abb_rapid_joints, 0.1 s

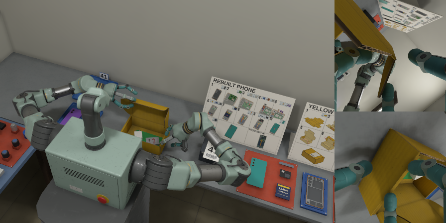R joints 53 49 -61 111 -114 82 118, 443 -128 875, 0 58 -81, -1 81 58, 52, tips 0 -34 146, 30 17 146, -29 17 146. L joints 54 53 -60 107 -67 40 10, 513 84 1014, 24 -94 -25, 96 18 23, 55, tips 0 34 147, 30 -17 146, -31 -22 146. Torso joints 360. Base. Camera -597 -425 2151, 68 20 -71, 34 -94 6
T_ROB_R: MoveAbsJ [53.2,48.8,-60.6,110.8,-113.9,82.0,117.5], vmax, fine, tool0;
T_ROB_R: g_MoveTo 51.9;
T_ROB_R: Set_thumb [0.0,-34.2,146.2];
T_ROB_R: Set_index [29.5,17.1,146.2];
T_ROB_R: Set_middle [-29.0,16.9,146.2];
T_ROB_L: MoveAbsJ [54.0,52.5,-59.5,107.0,-67.4,40.5,10.4], vmax, fine, tool0;
T_ROB_L: g_MoveTo 55.3;
T_ROB_L: Set_thumb [0.0,34.5,146.7];
T_ROB_L: Set_index [30.0,-17.2,146.3];
T_ROB_L: Set_middle [-30.8,-22.0,146.4];
Set_torso [360.5];
Set_base [0.0,0.0,0.0];

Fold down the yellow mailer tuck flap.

T_ROB_R: MoveAbsJ [52.9,48.6,-61.2,110.8,-114.8,82.0,117.8], vmax, fine, tool0;
T_ROB_R: g_MoveTo 54.2;
T_ROB_R: Set_index [34.1,11.0,146.8];
T_ROB_R: Set_middle [-32.0,14.9,147.2];
T_ROB_L: MoveAbsJ [54.0,52.6,-58.5,102.6,-61.3,46.2,14.4], vmax, fine, tool0;
T_ROB_L: g_MoveTo 56.7;
T_ROB_L: Set_thumb [0.0,36.0,146.7];
T_ROB_L: Set_index [32.0,-18.2,146.3];
T_ROB_L: Set_middle [-31.8,-19.0,146.4];
